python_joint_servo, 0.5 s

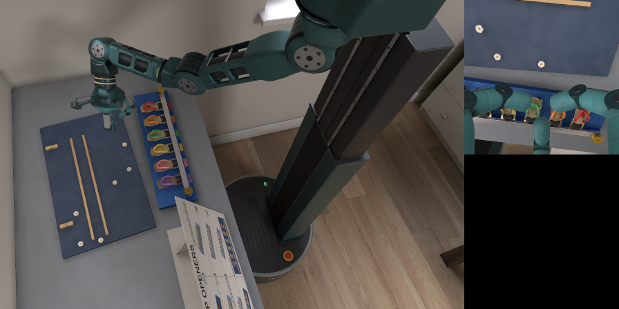R joints 33 45 49 40 -103 80, 546 -217 172, 0 0 -100, -29 -96 0, 23, tips 0 -21 136, 17 10 135, -17 10 135. Torso joints 804. Base. Camera 419 488 1135, -19 -46 -87, -97 24 9
arm.servo_j([0.570, 0.783, 0.850, 0.690, -1.793, 1.400])
arm.gripper.move(0.023)
arm.move_thumb(0.000, -0.021, 0.136)
arm.move_index(0.017, 0.010, 0.135)
arm.move_middle(-0.017, 0.010, 0.135)
torso.move(0.804)
base.move(0.000, 0.000, 0.000)

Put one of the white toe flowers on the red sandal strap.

arm.servo_j([0.570, 0.783, 0.860, 0.691, -1.802, 1.407])
arm.gripper.move(0.026)
arm.move_thumb(0.000, -0.021, 0.137)
arm.move_index(0.018, 0.011, 0.137)
arm.move_middle(-0.018, 0.011, 0.136)
torso.move(0.787)
